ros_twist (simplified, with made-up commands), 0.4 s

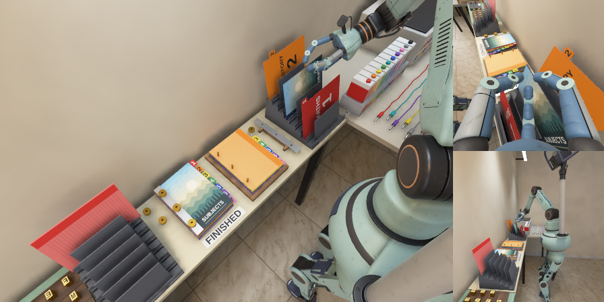R 407 -199 258, 43 78 -45, 70 -60 -39, 20, tips 0 -18 147, 15 9 147, -15 9 147. Base. Camera 59 434 803, 45 -35 -82, -68 -73 -6

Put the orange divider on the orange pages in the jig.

twist: {linear: {x: 0.140, y: -0.202, z: 0.046}, angular: {x: -0.64, y: -0.47, z: 0.47}}
gripper: {position: 0.020}
thumb: {thumb_x: 0.000, thumb_y: 0.000, thumb_z: 0.000}
index: {index_x: 0.000, index_y: 0.000, index_z: 0.000}
middle: {middle_x: 0.000, middle_y: 0.000, middle_z: 0.000}
cmd_vel: {linear: {x: 0.000, y: 0.000}, angular: {z: 0.000}}
